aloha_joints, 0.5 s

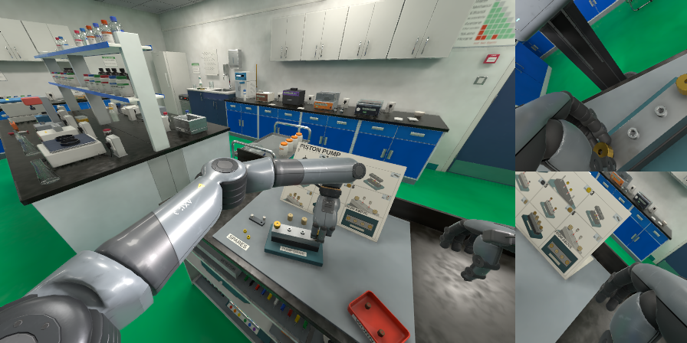R joints 52 103 -43 116 -95 59 -143, 515 -281 225, 0 0 -100, 100 0 0, 57, tips 17 10 124, 27 83 125, 6 84 125, -16 84 121. L joints 90 24 -81 60 122 -100 -121, 568 10 108, 11 0 -99, 99 9 11, 14, tips 17 -30 123, 25 -60 124, 6 -62 124, -13 -41 58. Torso joints 606. Base. Camera 133 36 584, 78 34 -52, 40 -92 0
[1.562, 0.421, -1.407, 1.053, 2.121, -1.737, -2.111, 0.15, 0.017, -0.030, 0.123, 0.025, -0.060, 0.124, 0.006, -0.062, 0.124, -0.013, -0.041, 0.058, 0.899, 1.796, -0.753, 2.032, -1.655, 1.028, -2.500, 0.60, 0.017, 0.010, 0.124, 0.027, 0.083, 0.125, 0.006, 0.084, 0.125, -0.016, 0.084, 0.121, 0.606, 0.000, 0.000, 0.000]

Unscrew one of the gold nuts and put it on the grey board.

[1.564, 0.752, -1.490, 1.467, 2.198, -1.099, -1.122, 0.00, 0.019, -0.050, 0.117, 0.024, -0.052, 0.122, 0.006, -0.052, 0.120, -0.013, -0.042, 0.057, 0.897, 1.800, -0.754, 2.032, -1.653, 1.024, -2.503, 0.60, 0.017, 0.010, 0.124, 0.027, 0.084, 0.125, 0.006, 0.083, 0.125, -0.016, 0.084, 0.121, 0.606, 0.000, 0.000, 0.000]
